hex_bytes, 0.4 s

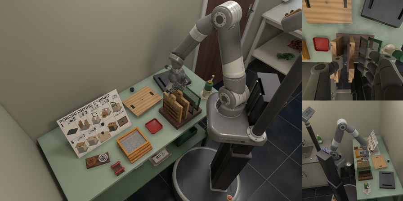R 152 1104 1014, 4 100 3, 78 -5 62, 31, tips 0 -28 176, 30 27 178, 0 27 178, -30 27 178. Base. Camera 1357, -1 77 64, 100 1 0

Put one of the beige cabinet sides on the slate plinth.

7FF7FD9808027F4801CA6800800800800800800800800800800800800800800800
